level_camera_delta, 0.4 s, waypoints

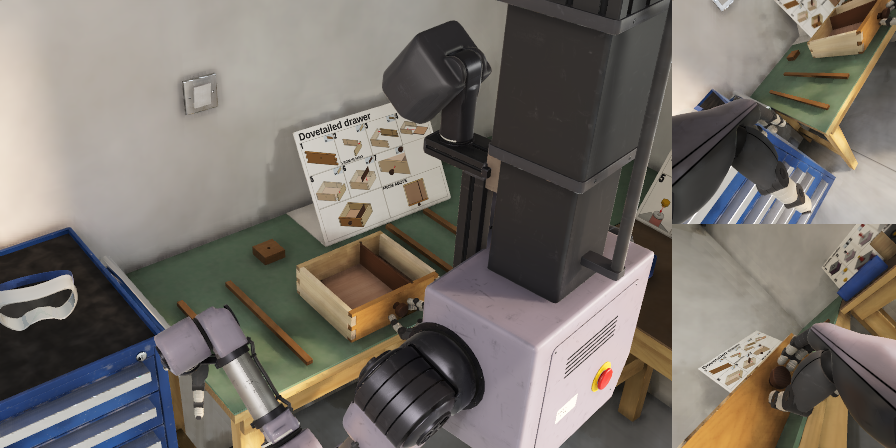R 157 1234 1513, -59 0 80, 78 -23 58, 39, tips 14 20 124, 23 75 125, 5 74 125, -12 42 59, -27 39 54. L -244 1122 1153, 0 100 0, 17 0 -99, 96, tips 15 12 123, 26 -106 124, 5 -106 126, -16 -107 122, -39 -99 105. Base. Camera 1281, 0 55 83, 100 -1 0

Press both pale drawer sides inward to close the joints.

R500500500500500500501t501499500i500500500m500500500r500499506l500499506 L500500500t500500500i500500500m500500500r500500500l499497498 B500500500
